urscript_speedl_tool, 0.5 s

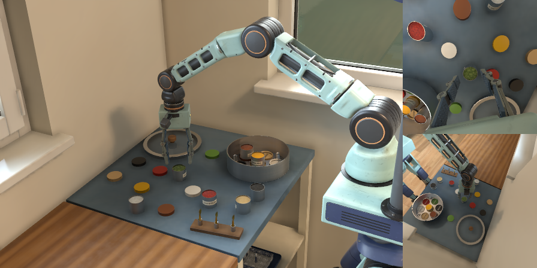R -119 906 1539, 0 100 0, -100 0 5, 62. Base. Camera 990, -2 47 88, 100 5 0

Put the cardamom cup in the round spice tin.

speedl(in_tool([-0.001, 0.002, 0.064, 0.00, 0.00, 0.00]), a=5)
rq_move(141)
set_base([0.000, 0.000, 0.000])
